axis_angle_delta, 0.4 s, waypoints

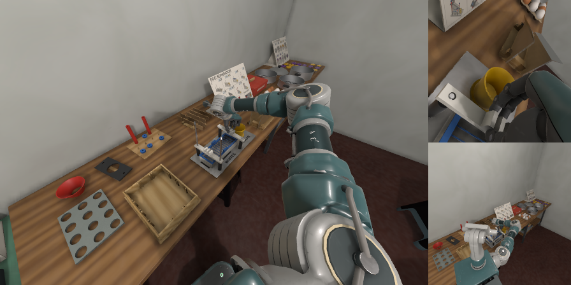R 573 -477 110, -8 -1 -100, 27 -96 -1, 17, tips 15 30 125, 24 62 125, 6 62 125, -10 43 56, -22 42 51. Base. Head -35 45. Camera 120 -52 626, 58 -40 -71, -57 -82 0

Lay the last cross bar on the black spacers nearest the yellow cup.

position: 0.1 0.0 -0.3; gripper: 0.2; thumb: 0.0 1.8 -0.5; index: -0.1 -0.5 -0.1; middle: 0.0 -0.9 -0.3; ring: 0.0 0.0 0.0; little: 0.0 0.0 0.0
base: 0.0 0.0 0.0
